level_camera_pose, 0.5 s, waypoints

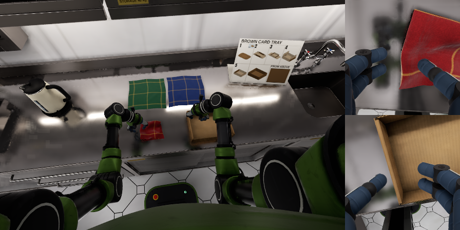R 138 781 415, 0 98 17, 100 0 -2, 40, tips 0 -29 145, 12 28 146, -12 28 147. L -206 878 390, 2 100 0, 99 -3 15, 40, tips 0 29 145, 12 -28 147, -12 -28 146. Base. Camera 928, 0 88 48, 100 0 0
R535695354500598517600500498040t500500500i500500500m500500500 L449720348502600500599497515040t500500500i500500500m500500500 B500500500

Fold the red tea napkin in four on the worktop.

R535695354500598517600500498041i500501500 L455703355501600501599499515040
